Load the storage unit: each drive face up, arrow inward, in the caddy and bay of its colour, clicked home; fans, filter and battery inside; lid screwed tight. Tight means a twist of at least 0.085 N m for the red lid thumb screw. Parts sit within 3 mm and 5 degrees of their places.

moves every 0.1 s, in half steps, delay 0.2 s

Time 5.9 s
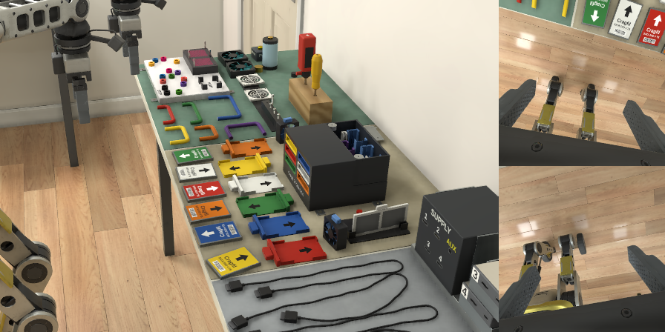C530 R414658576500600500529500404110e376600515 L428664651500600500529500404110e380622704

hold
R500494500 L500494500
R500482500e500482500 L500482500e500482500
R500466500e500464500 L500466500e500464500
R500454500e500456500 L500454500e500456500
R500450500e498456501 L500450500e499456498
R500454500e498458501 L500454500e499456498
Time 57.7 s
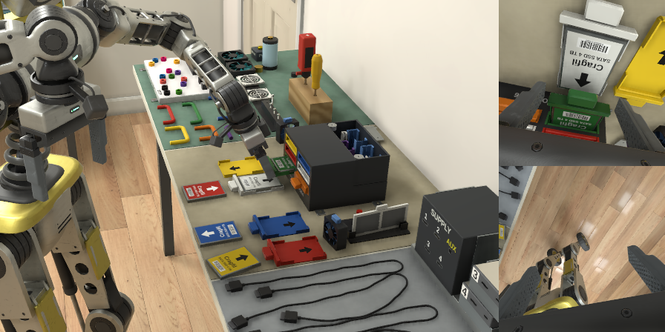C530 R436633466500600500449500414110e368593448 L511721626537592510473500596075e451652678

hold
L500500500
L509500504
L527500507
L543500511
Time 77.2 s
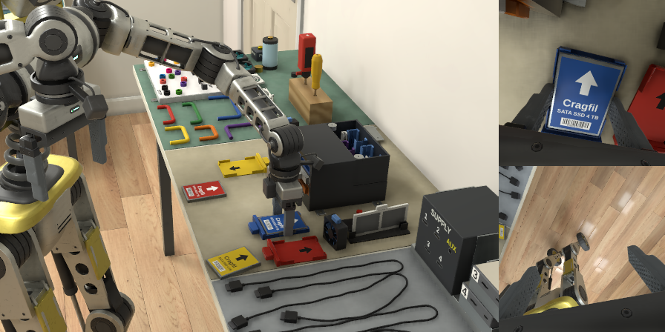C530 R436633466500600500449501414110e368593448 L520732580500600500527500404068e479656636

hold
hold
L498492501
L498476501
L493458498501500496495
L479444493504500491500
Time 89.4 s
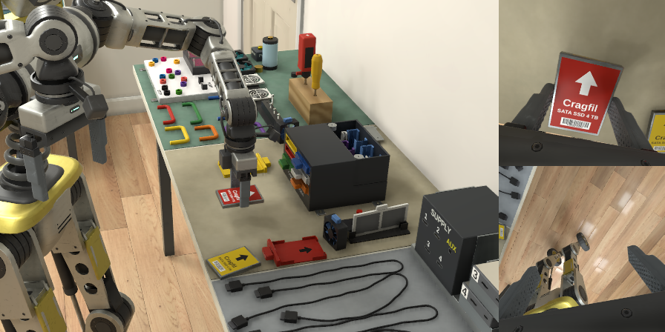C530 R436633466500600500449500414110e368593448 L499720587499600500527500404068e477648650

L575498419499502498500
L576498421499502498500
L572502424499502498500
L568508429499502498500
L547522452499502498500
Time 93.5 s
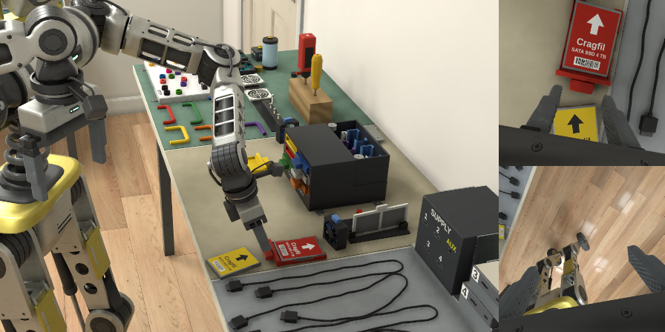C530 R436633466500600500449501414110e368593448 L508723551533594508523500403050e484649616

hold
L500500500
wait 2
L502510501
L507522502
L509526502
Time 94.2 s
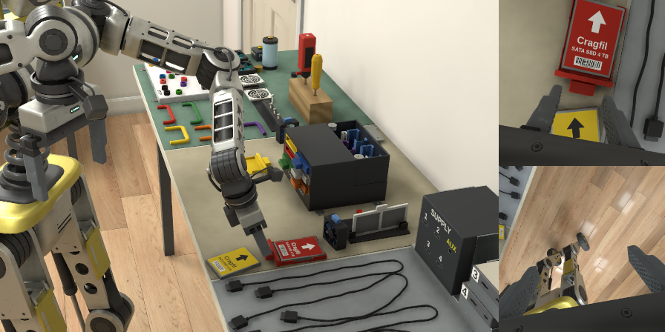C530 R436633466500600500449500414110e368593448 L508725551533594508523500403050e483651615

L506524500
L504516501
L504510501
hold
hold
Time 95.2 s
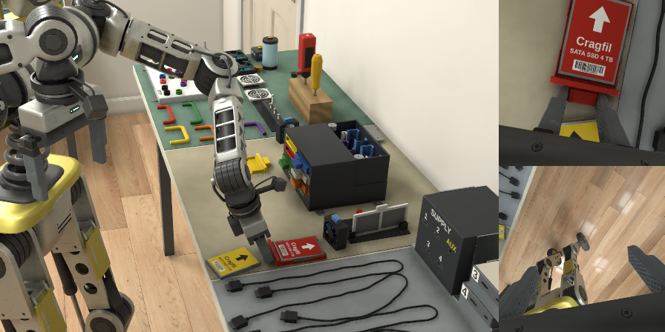C530 R436633466500600500449501414110e368593448 L510732552533594508523500403034e482654614

hold
L500480500
L497462505
L481460530
L461470561
L451478578
L448482583500498500500
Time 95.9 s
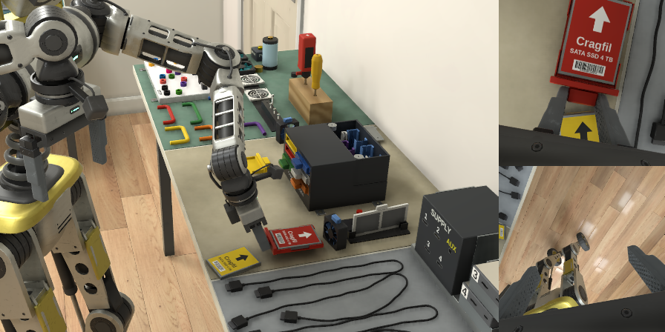C530 R436633466500600501449501414110e368593448 L507725556533594508523500403034e483650618

L449484585
L451486586
L457486591
L466484595500498500500
L479484597
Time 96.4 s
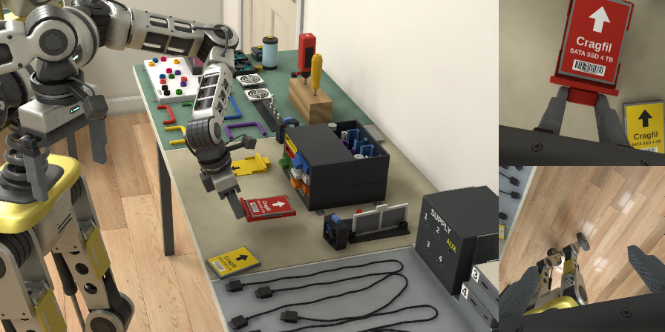C530 R436633466500600501449501414110e368593448 L494720579533594508524500403034e481646641

L488484597502498501500
L492484598502498499500
L496484599
L503486595500498500500
L513486586
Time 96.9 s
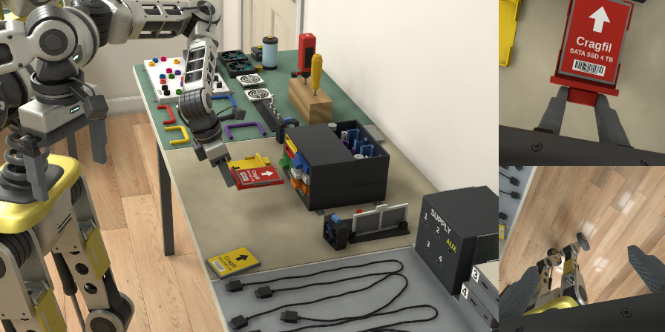C530 R436633466500600501449501414110e368593448 L489716606533594508526500403034e469640666

L526492557
L533496528
L525498510
hold
hold
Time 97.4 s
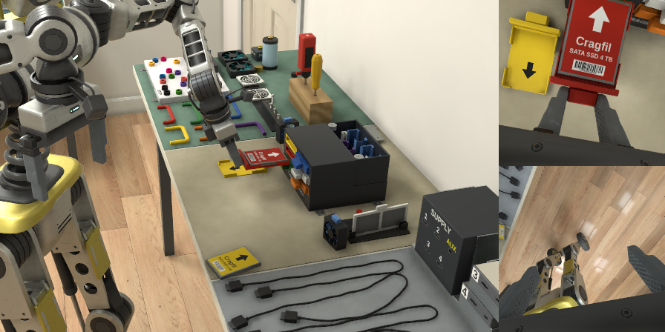C530 R436633466500600500449501414110e368593448 L494714622533594508526500403034e455634680

hold
hold
hold
L498502501
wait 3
L506498500501500498500
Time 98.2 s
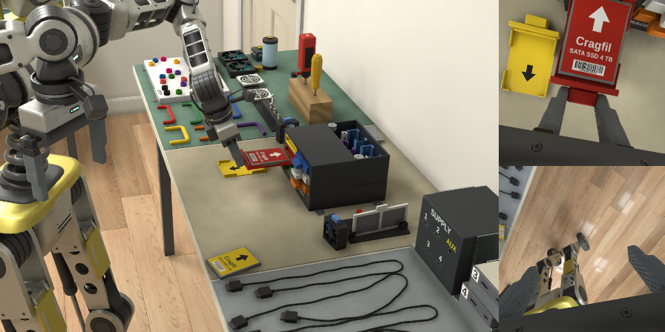C530 R436633466500600500449500414110e368593448 L494714622533594509526500403034e456634680

L511498503
L516498504
L522498506
L538500510
L554500514
L567500519
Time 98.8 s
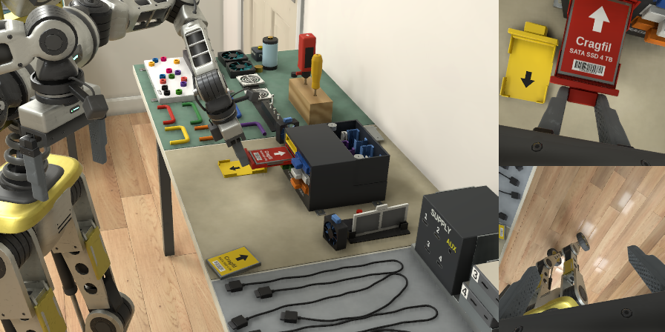C530 R436633466500600500449500414110e368593448 L499714623533594509526500403034e456634680

L576500520
L574500519
L563498518
L545498512
L531498508
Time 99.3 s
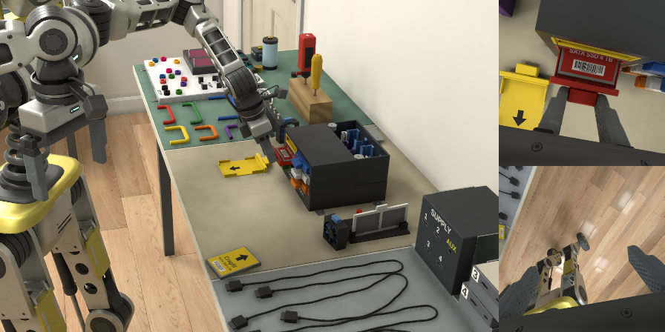C530 R436633466500600500449500414110e368593448 L517714628533594509526500403034e461634676

L525498508
L529498508
L529498508
hold
L527498509
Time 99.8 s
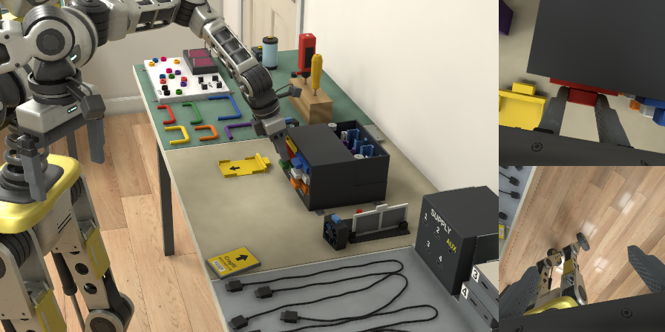C530 R435633466501600500449501414110e368593448 L522714629531595509526500403034e462634675

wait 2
L521498507
L511498503
L502498501
L496498499
hold
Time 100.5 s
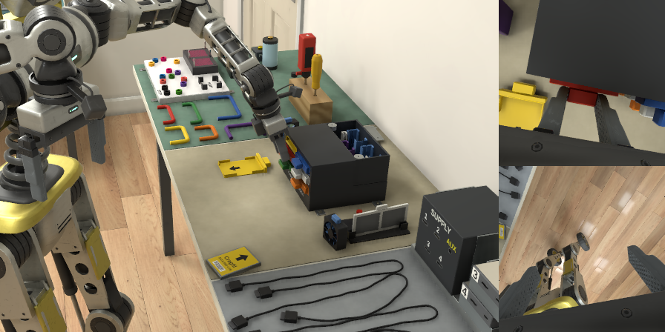C530 R436633466500600500449501414110e368593448 L522714629531595509526500403034e462634675

L495498497501500498500
hold
hold
L493500498502500499514
hold
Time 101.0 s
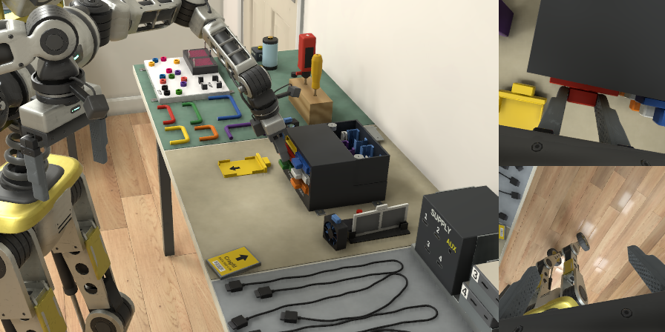C530 R436633467500600500449500414110e368593448 L522714629533594509526500404034e461634676

hold
L501500502500500500500
L489498499
L471494493
L454492476500498500503
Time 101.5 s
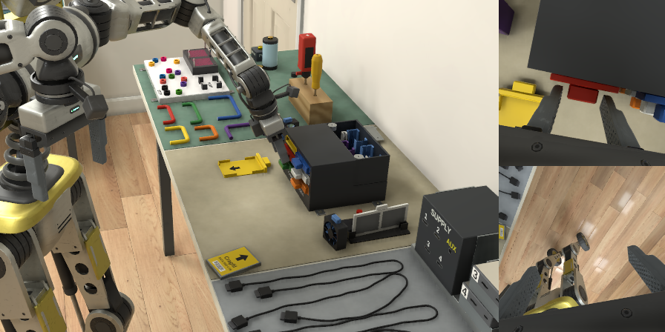C530 R436633466500600500449500414110e368593448 L521714629533594509526500404048e461634676

L445494453497496505500e509496493
L451500429496494507505
L463504413496494509500
L473508404495492512504
L477510403493490512500
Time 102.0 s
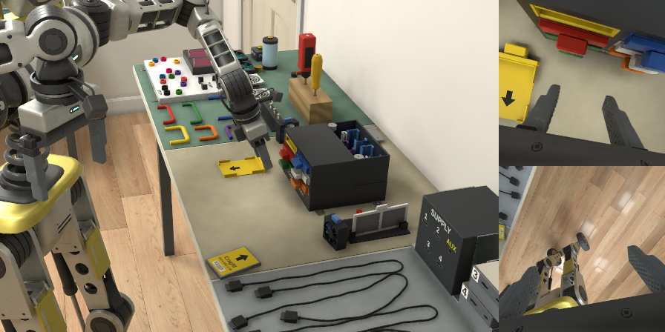C530 R436633466500600500449500414110e368593448 L509713617530595508529499404054e463634674

L476510401495490512504
L476508401495492512500
L476508401495492512503e541514422
L477508403494492510500
L477508403494492510504
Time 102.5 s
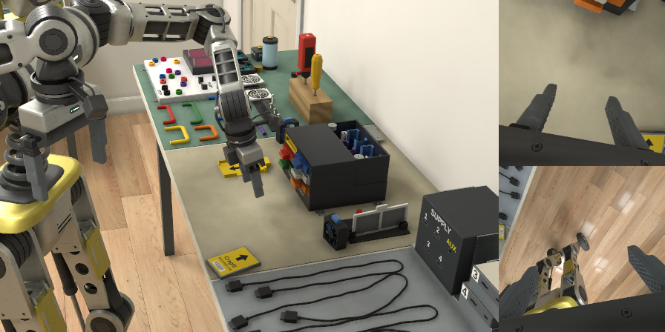C530 R436633466500600500449500414110e368593448 L502715590518598506537499407065e476639656

L477510403495490512500
L477510403495490512504
L477508403495492512500
L478512405495492512504
L479520408495492512500
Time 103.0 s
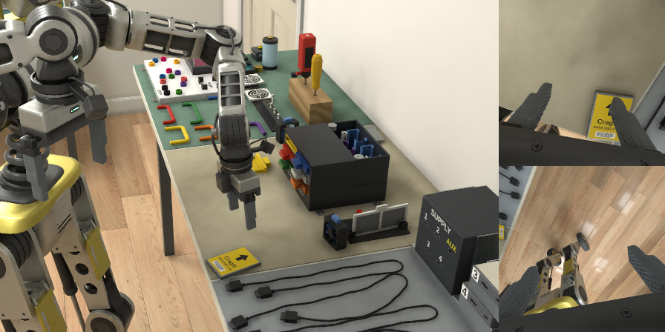C530 R436633466500600500449500414110e368593448 L496718563507600503546499411073e484645633

L483530430496494507500
L491538461499496502500
L498534486
L499516498
L500504500498500501500
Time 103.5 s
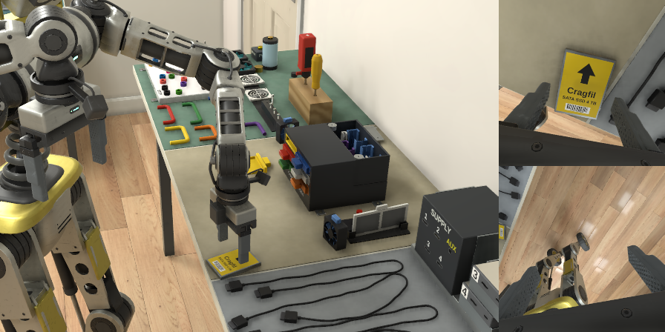C530 R436633466500600500449500414110e368593448 L492725545500600501551501414077e483651614

hold
hold
hold
L500512500
L498522501
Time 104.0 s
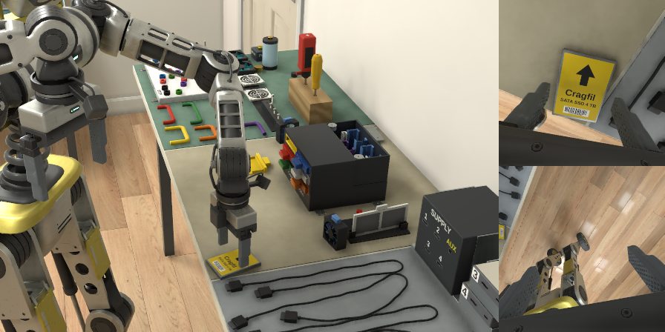C530 R436633466500600500449500414110e368593448 L492726545500600500551500414077e482652614

L499526502
L500524500
L500518500
L500510500
hold
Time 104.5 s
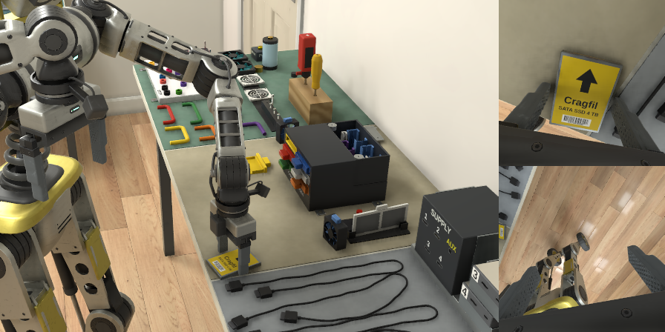C530 R436633466500600500449501414110e368593448 L492732545500600500551500414077e481655613

hold
L500500500500500500478
hold
hold
hold
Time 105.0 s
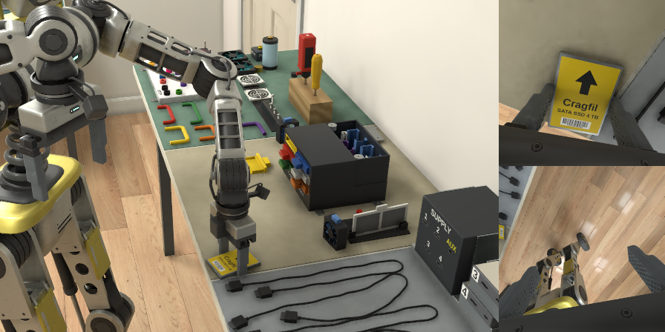C530 R436633466500600500449501414110e368593448 L492733545500600500551500414068e481655613

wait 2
L500480500
L501458504500496500500
L503444524500480500500
L501444549500460500500
L502464574500440500500
L502488589501426502500
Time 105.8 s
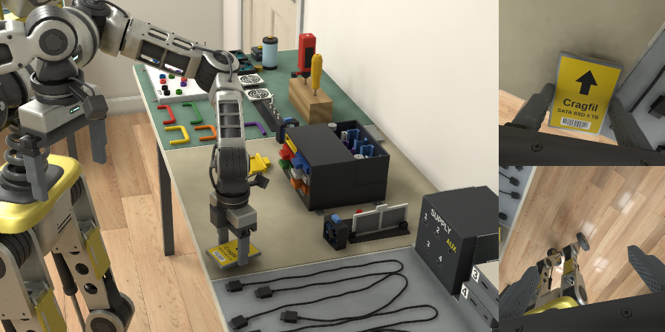C530 R436633466500600500449501414110e368593448 L492725547500600500556500417068e483652616

L503500595501422502500
L503500595500422500500
L503500595500422500500
L503502595500422500500
L503502595502422501500
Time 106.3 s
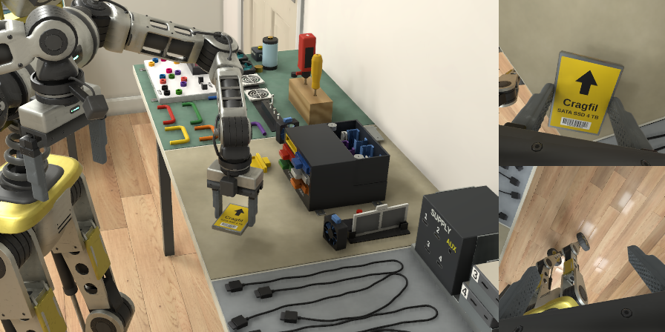C530 R436633466500600501449501414110e368593448 L493720571500600500595500469068e480650640

L502500595502422501500
L503500595500422500500
L503500595500422500500
L503500595500422500500
L501500593500422500500e452472559
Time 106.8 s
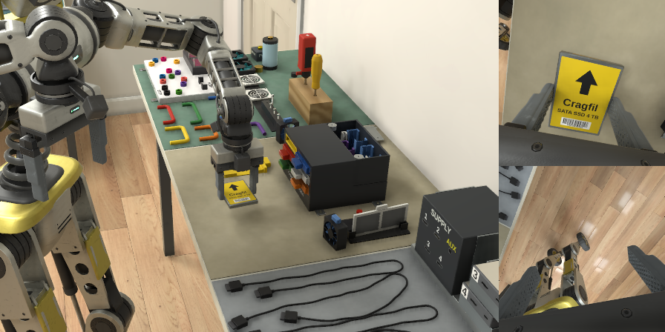C530 R436633466500600501449501414110e368593448 L494721597500600500591500541068e470648662

L503500595500422500500
L503500595500422500500
L503500595502422501500
L503500595502422501500
L503504593500424500500
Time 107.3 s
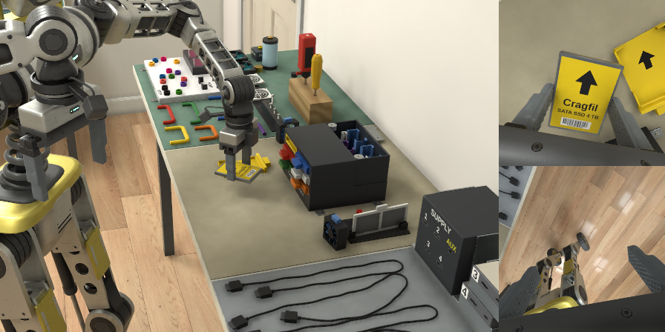C530 R436633466500600500449501414110e368593448 L494721622500600499539501592068e456641679

L503510584499430498500
L502524558500452500500
L501534527502478499500
L500526506
L500510500500500500500
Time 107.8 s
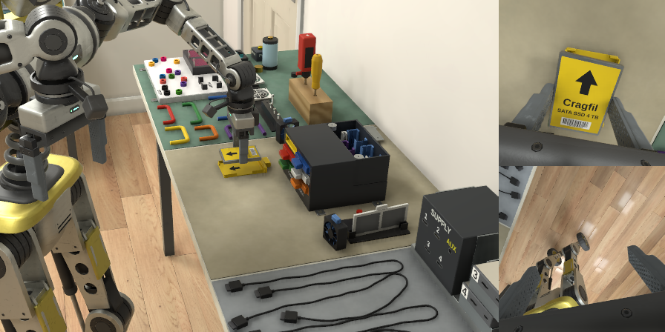C530 R436633467500600500449501414110e368593448 L495723645500600499476501597068e445636686

L500500500
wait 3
L500498500
hold
L502498499
hold
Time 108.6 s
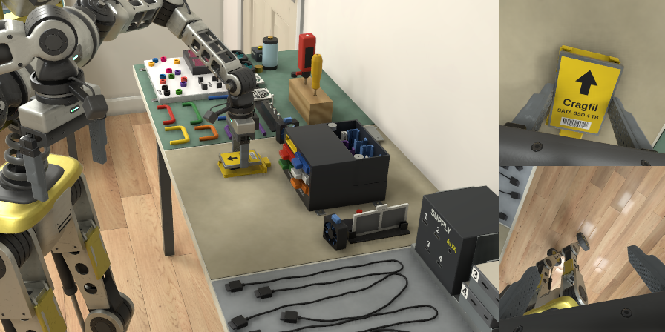C530 R436633466500600500449501414110e368593448 L495727646500600500473500596068e446637686

hold
hold
L500510500
L500518500
L500520500
L500516500500498500500
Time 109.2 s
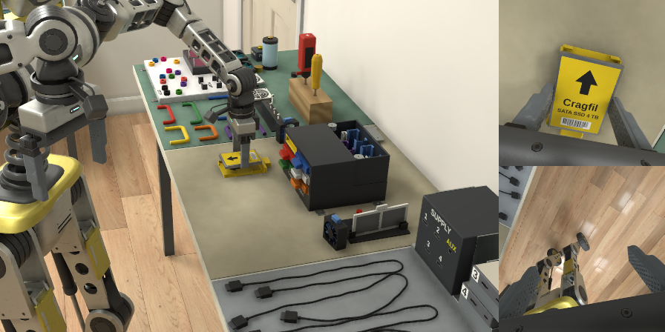C530 R436633466500600500449501414110e368593448 L495727646500600500473500596068e446638685

L500514500
L500512500
L500508500
hold
hold
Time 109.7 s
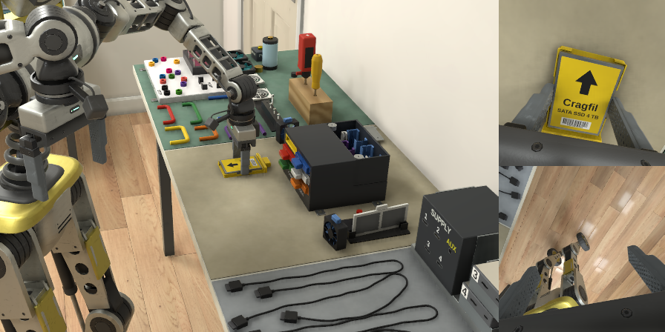C530 R436633466500600500449500414110e368593448 L495732646500600500473500596068e447640684

L500502500500500500510
L500502500500500500506
hold
hold
L500488500
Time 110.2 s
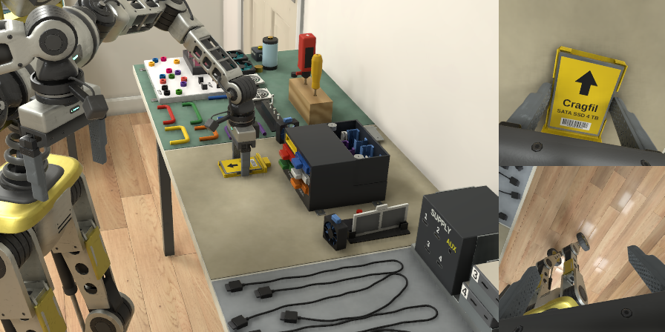C530 R436633466500600500449501414110e368593448 L495732646500600500473500596074e447640684

L500466500
L514450504500500500508
L534446509
L541470512
L527512507
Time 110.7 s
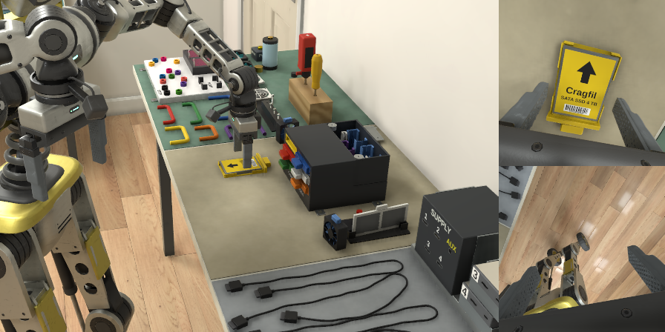C530 R436633466500600500449501414110e368593448 L497725646500600500473500596082e446637685

L511530503
L504520501
hold
hold
L498500501
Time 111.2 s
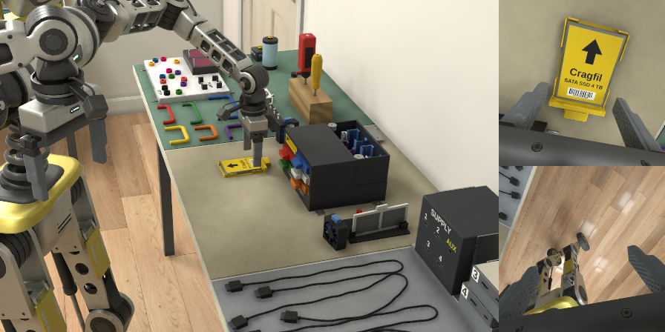C530 R436633466500600500449501414110e368593448 L503726648500600500473500596082e449639684

L498506501
L500516500502502499500
L500524500
L500526500
L500520500
L500514500
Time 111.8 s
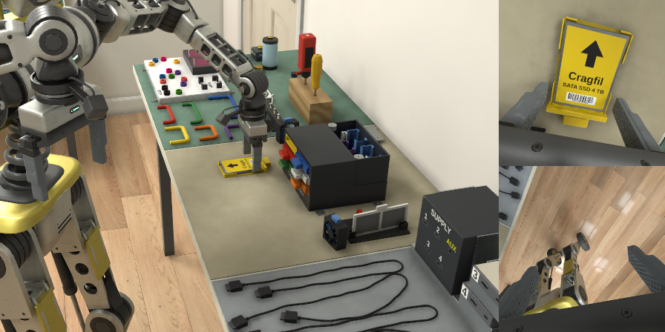C530 R436633466500600500449501414110e368593448 L502730648500600501474499596082e450640683

hold
L500502500
L500500500500500500480
hold
hold
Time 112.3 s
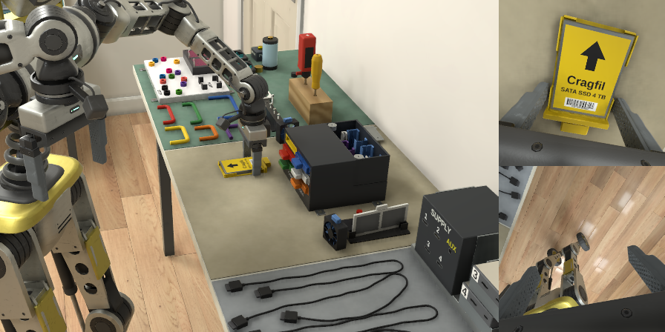C530 R436633466500600500449501414110e368593448 L502732648500600501474499596082e450642682

hold
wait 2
L500478500500502500500
L499458498500510500500
L499454490500536500500
L497462482500564500500
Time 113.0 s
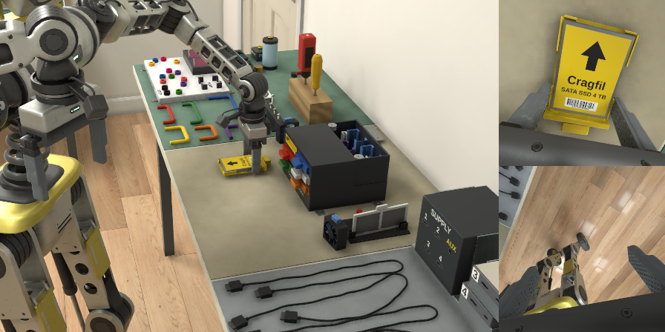C530 R436633466500600500449500414110e368593448 L503729648500600501475499597074e450641683

L496468478498578501500e502486501
L496472478498580501500
L497472480500582500500
L496474478500582500500
L496474478500582500500
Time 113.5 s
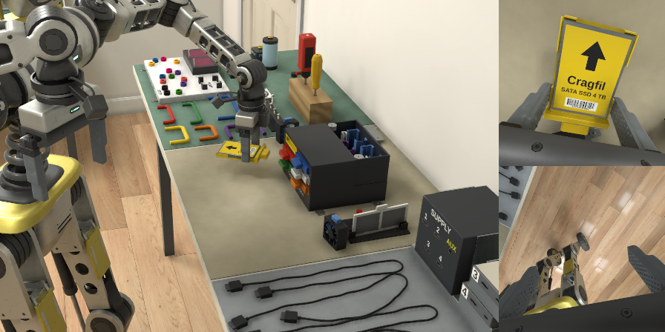C530 R436633466500600500449500414110e368593448 L501720643500600500537500593074e449637684

L498476478500582500500
L496478478500582500500
L496480478500582500500
L496482478501582502500
L495484476501580502500
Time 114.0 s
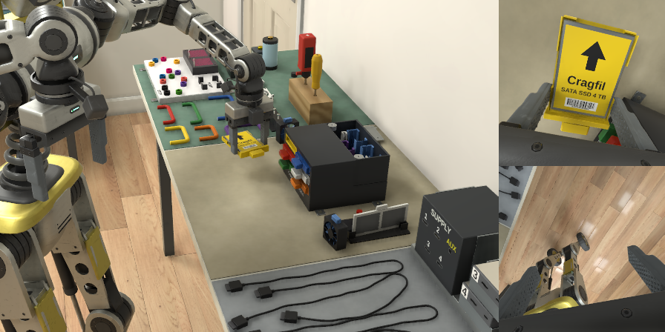C530 R436633466500600500449500414110e368593448 L500714637501600500592499540074e450636684

L495486476500582500500
L495488476500582500500e511492495
L495490476500582500500
L497490476500582500500
L495492476500582500500
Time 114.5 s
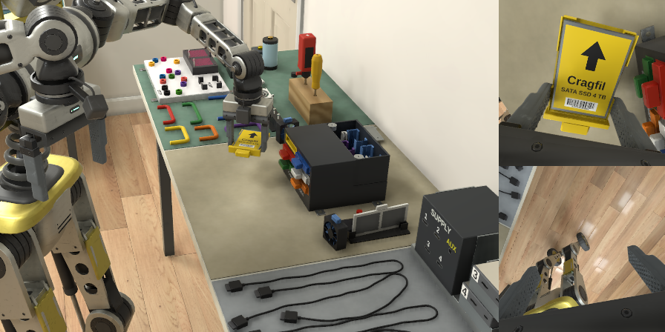C530 R436633466500600500449500414110e368593448 L499710631500600500594500465074e452636682

L495494476500582500500
L500494477500580500500
L509494481500574500500
L525496493500550500500
L537498504500524500500
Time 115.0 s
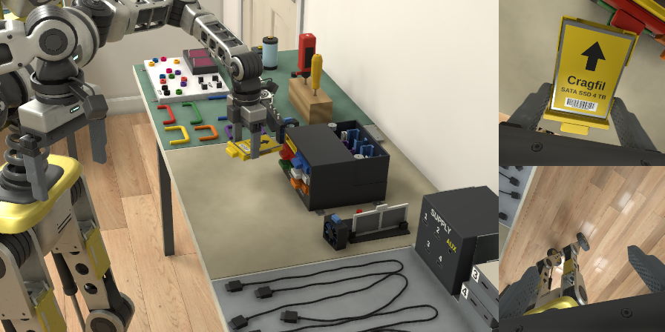C530 R436633466500600500449500414110e368593448 L499708624500600500543500410074e455636680

L526498505500510500500
L511498501
hold
L500500500
hold
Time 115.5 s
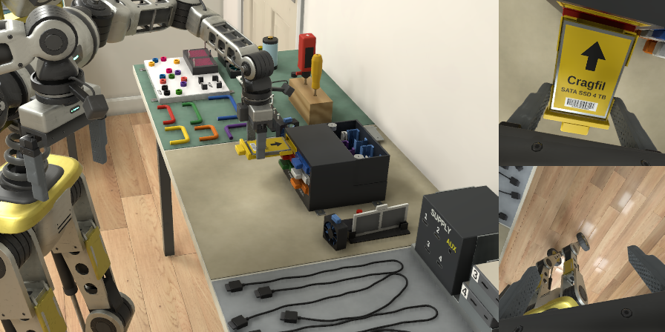C530 R436633466500600500449500414110e368593448 L505707624500600500526500403074e458637678

hold
hold
L498500501
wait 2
L500500500
hold
L502500501
L507500502
L513500501
L515500502
L518498505
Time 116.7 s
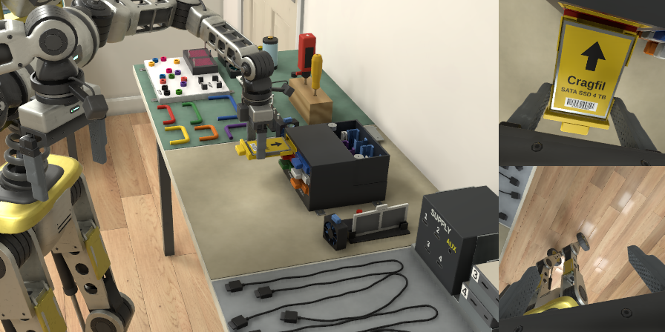C530 R436633466500600500449501414110e368593448 L505708625500600500526500404074e458637678

L525498508
L536502511
L549502513
L552500515
L546500514
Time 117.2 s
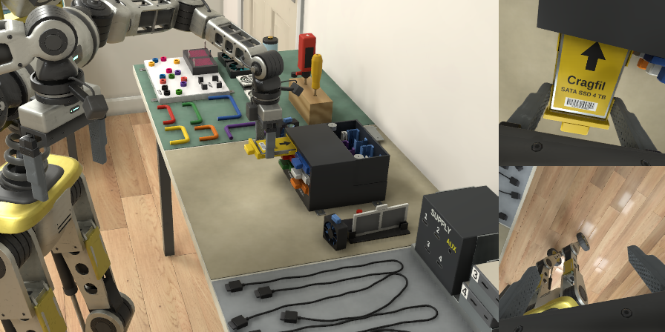C530 R436633466500600500449500414110e368593448 L511708626500600499526500404074e461638676

L530500510
L514500504
hold
hold
hold
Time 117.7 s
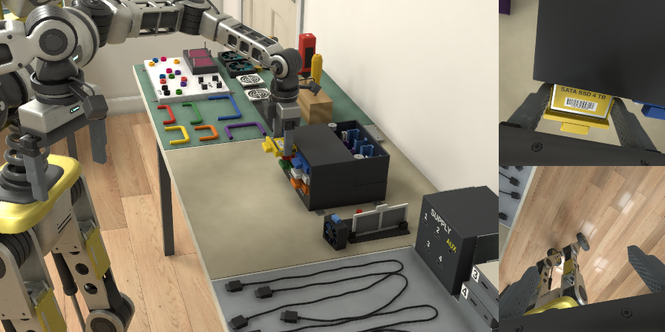C530 R436633466500600500449501414110e368593448 L521708629500600499526500403074e465639672

L498500501500500500515
hold
hold
hold
L498500499501500498500
L493500498504500491500
